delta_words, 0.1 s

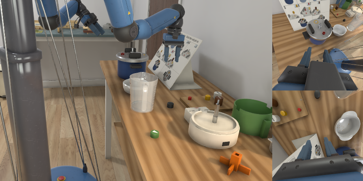R 190 311 1212, 0 100 1, -99 0 -12, 44. L -202 251 1521, 69 67 -28, -38 1 -93, 42. Base. Camera 488, 2 37 93, 100 -5 0

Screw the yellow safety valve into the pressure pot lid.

R right 36 down 6 near 26 ccw 23 L right 0 B500500500
